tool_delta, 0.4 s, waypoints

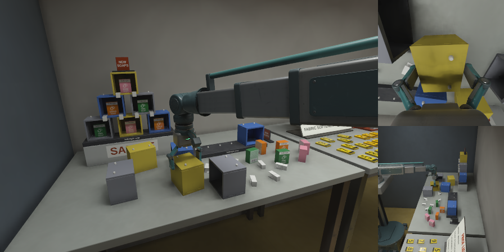R -24 317 596, 0 100 0, -89 0 -45, 96. Base. Camera 400, -1 27 96, 100 4 0

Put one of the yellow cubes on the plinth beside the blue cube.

R500500500500500500483 B500500500
